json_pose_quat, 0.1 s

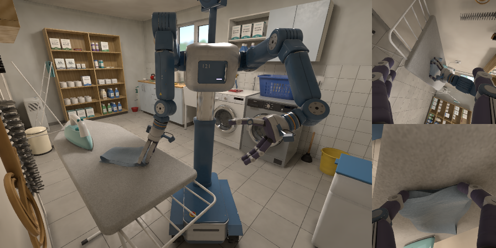R 474 -306 900, -2 -35 -94, 99 -16 4, 100, tips 0 -52 148, 12 46 147, -12 84 142. L 650 38 1052, 5 -91 -40, 1 -40 92, 126, tips 0 76 146, 12 -74 147, -12 -74 147. Camera 1152 -136 1296, -94 -1 -34, -1 100 0
{"right": {"position": [0.474, -0.306, 0.900], "rotation": [0.130, 0.751, 0.635, -0.124], "gripper": 0.100, "thumb": [0.000, -0.052, 0.148], "index": [0.012, 0.046, 0.147], "middle": [-0.012, 0.084, 0.142]}, "left": {"position": [0.650, 0.038, 1.052], "rotation": [0.547, 0.837, 0.019, 0.018], "gripper": 0.126, "thumb": [0.000, 0.076, 0.146], "index": [0.012, -0.074, 0.147], "middle": [-0.012, -0.074, 0.147]}}

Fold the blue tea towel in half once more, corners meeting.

{"right": {"position": [0.474, -0.308, 0.895], "rotation": [0.136, 0.751, 0.636, -0.118], "gripper": 0.117, "thumb": [0.000, -0.072, 0.143], "index": [0.012, 0.047, 0.147]}, "left": {"position": [0.651, 0.037, 1.052], "rotation": [0.546, 0.837, 0.019, 0.018], "thumb": [0.000, 0.075, 0.145], "index": [0.012, -0.073, 0.147], "middle": [-0.012, -0.073, 0.147]}}
